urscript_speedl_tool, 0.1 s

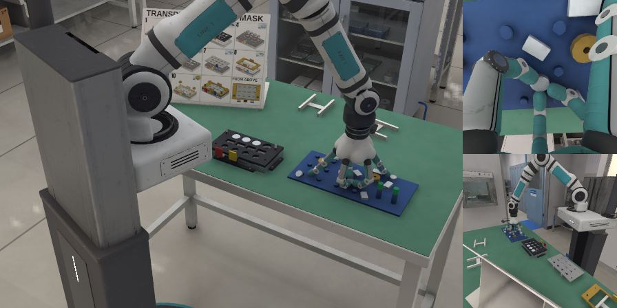R 305 908 1217, 0 100 0, -2 0 -100, 19, tips 0 -17 133, 100 -33 140, 10 14 133, -11 14 133, -100 -32 140. Base. Camera 919, 0 56 83, 100 1 0

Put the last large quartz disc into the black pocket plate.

speedl(in_tool([0.001, 0.000, -0.026, 0.00, 0.00, 0.00]), a=5)
rq_move(248)
set_thumb([0.000, 0.000, 0.000])
set_index([0.000, 0.000, 0.000])
set_middle([0.000, 0.000, 0.000])
set_ring([0.000, 0.000, 0.000])
set_little([0.000, 0.000, 0.000])
set_base([0.000, 0.000, 0.00])
